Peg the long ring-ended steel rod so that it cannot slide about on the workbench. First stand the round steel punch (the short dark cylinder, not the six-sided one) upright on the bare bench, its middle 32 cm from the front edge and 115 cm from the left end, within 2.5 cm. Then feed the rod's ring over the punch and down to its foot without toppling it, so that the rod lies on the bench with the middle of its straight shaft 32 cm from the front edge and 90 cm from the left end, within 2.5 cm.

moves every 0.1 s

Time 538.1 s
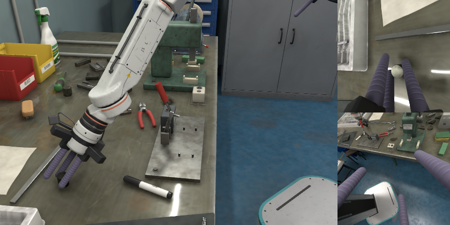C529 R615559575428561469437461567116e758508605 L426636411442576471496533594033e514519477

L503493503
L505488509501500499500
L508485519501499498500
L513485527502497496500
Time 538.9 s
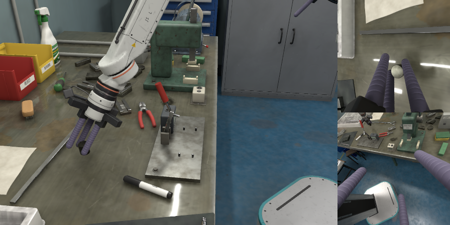C529 R615559575428561468437461567116e758508605 L436628437453583470488528595033e519498482

L521496550502491497500
L522498550500491499500
L521499550499491501500
L520500550497492503500
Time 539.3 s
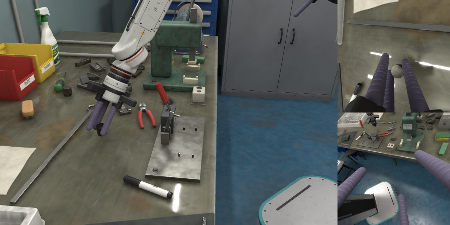C529 R615559575428561469437461567116e758508605 L445628459458583464476528593033e525494496

L520502548496492504500
L519504546496493505500
L517506540496495505500
L514509532496496504500
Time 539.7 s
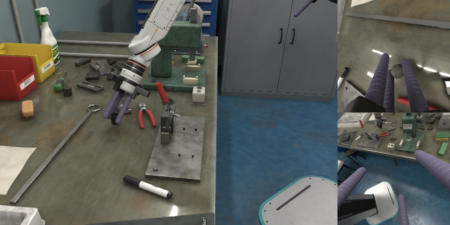C529 R615559575428561468437461567116e758508605 L453630478456578455465531588033e536500518

L509510521
L505509512e505514510
L502505504500500500500e502509505
L501501501
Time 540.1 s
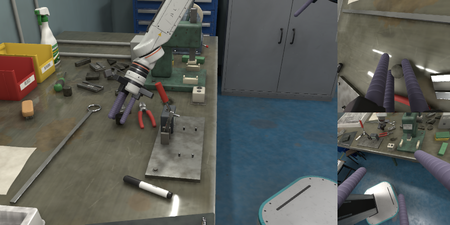C529 R615559575428561469437461567116e759508605 L454634483456576453464532587033e540506524

hold
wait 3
L500499499
L500499498
hold
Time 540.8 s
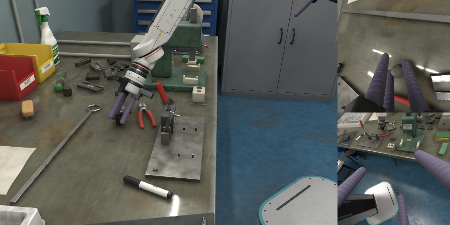C529 R615559575428561468437461567116e759508605 L454634482456577453464532587033e539506524

hold
hold
L500501500
L500503500
L501503499
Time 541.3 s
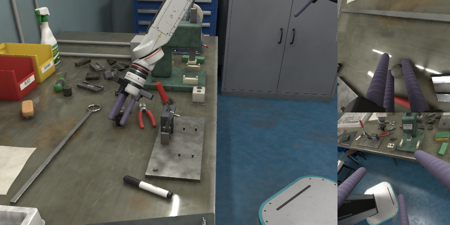C529 R615559575428561468437461567116e758508605 L454635482456576453464532587033e539507524

L501502499500500500517
hold
hold
hold
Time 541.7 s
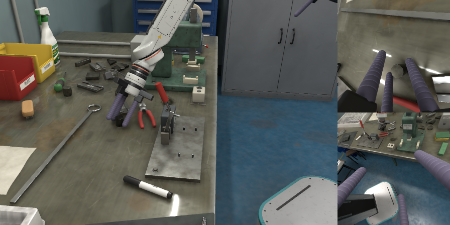C529 R615559575428561468437461567116e759508605 L454636482456576453464533587050e539507524

L500498500
L500490499
L499481496
L494473490500499501500
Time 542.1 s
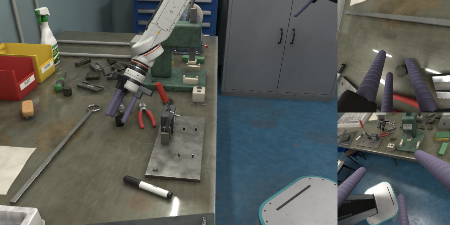C529 R615559575428561468437461567116e758508605 L453630481456576453464533587050e539504523

L487471481
L478479469499498501500
L471489459498498501500
L468496456498498501500
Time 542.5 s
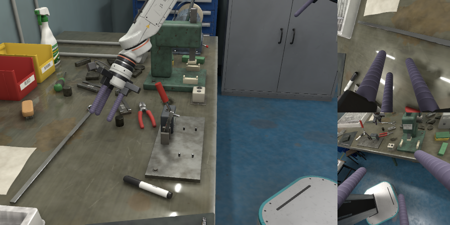C529 R615559575428561468437461567116e759508605 L445623470456575451461533586050e533499514

L468498456499498501497
L468499456499498502500e477517469
L469500456499498502500e480519470
L469501457499498502496
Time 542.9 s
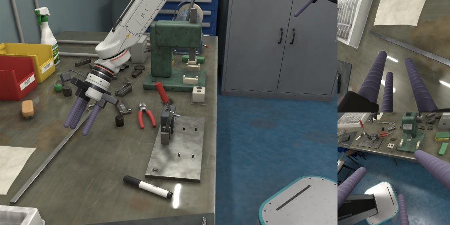C529 R615559575428561468437461567116e759508605 L428623448457573448457535584046e523504499

L468501457498498502497
L469503457498498502500
L470505459499498502500
L474508465
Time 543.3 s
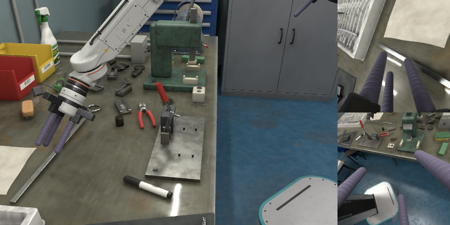C529 R615559575428561469437461567116e759508605 L414626430458571444453536581044e516514482

L479510472499500502500
L486510482
L493510491
L498506498
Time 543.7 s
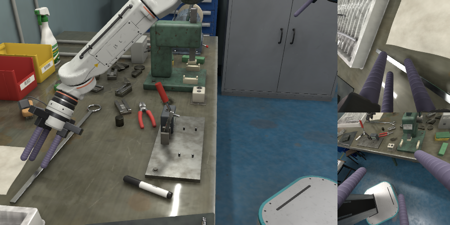C529 R615559575428561469437461567116e759508605 L409631422457570443453536581044e514525472

hold
L501498501
hold
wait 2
L502498501
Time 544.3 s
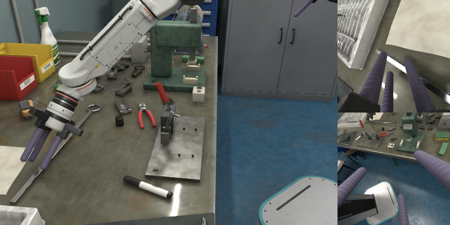C529 R615559574428561468437461567116e758508605 L409631422456570444453536581044e514526472

L502498502
hold
hold
hold
L502503501
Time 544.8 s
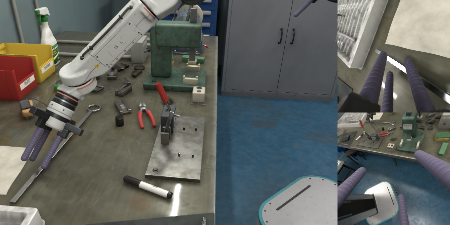C529 R615559575428561469437461567116e758508605 L409631423456570444453536581044e514526472

L502508502501500500500
L501511502
L502511500500499500500
L506507498501496499500
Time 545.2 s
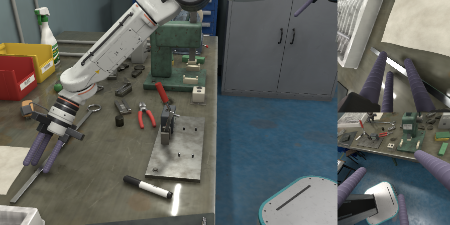C529 R615559575428561469437461567116e758508605 L409636424457571444453535581044e514531471

L512501495503493498500
L516498491505489497500e500498494
L520499488506486497500
L522500486507484497500
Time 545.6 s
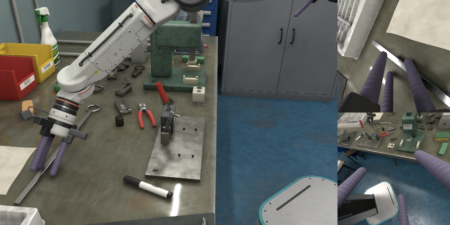C529 R615559575428561468437461567116e759508605 L415637420468576443442532575044e514530468

L524500486507483496500
L525500486507483496500
L525500487508483497497e499496480
L525500487508483498500e500494479
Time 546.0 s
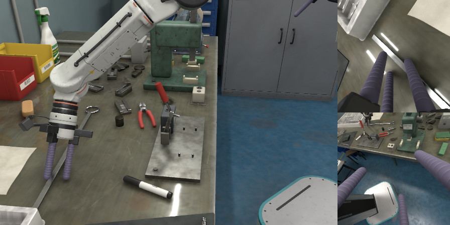C529 R615559575428561468437461567116e758508605 L425637415487583446426528561044e513527461

L525500487508483499500
L525499489508483499500
L524500489508483499500
L523500490509483500500e502492475
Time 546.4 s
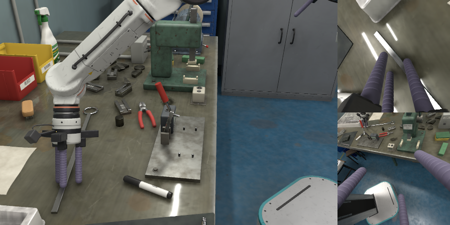C529 R615559575428561468437461567116e758508605 L435638410500590455413522543041e513523452

Re497499501 L524500489509483500500e504490472
L524500490509483501500
L522500491509484502500
L520500491509484502500
